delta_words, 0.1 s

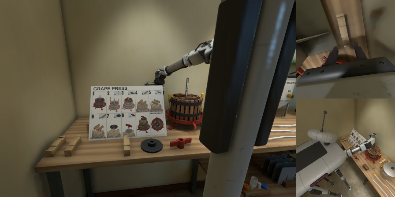R 53 302 929, -15 99 -6, -7 5 100, 49. Base. Camera 407, 0 26 97, 100 -1 0

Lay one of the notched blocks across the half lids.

R left 5 down 41 near 3 tipaway 0 B500500500
